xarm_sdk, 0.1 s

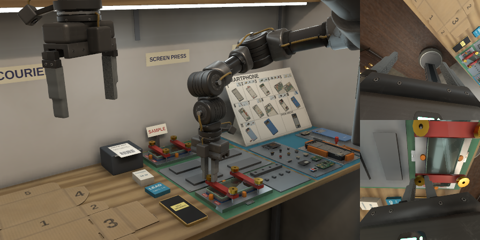R 508 -130 905, 0 0 -100, -96 27 0, 23. L 517 367 1258, 0 0 -100, 0 -100 0, 110. Base. Camera 133 802 1391, 43 -85 -29, -90 -44 -3
right.set_servo_cartesian([508.2, -130.5, 905.4, -179.8, 0.1, -105.8])
right.set_gripper_position(179)
left.set_servo_cartesian([516.6, 366.6, 1258.3, 180.0, 0.0, 0.0])
left.set_gripper_position(850)
base.move(0.0, 0.0, 0.0)

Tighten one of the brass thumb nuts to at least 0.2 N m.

right.set_servo_cartesian([508.6, -130.8, 905.4, -179.8, 0.0, -121.1])
right.set_gripper_position(106)
left.set_servo_cartesian([516.3, 366.6, 1258.4, 180.0, 0.0, 0.0])
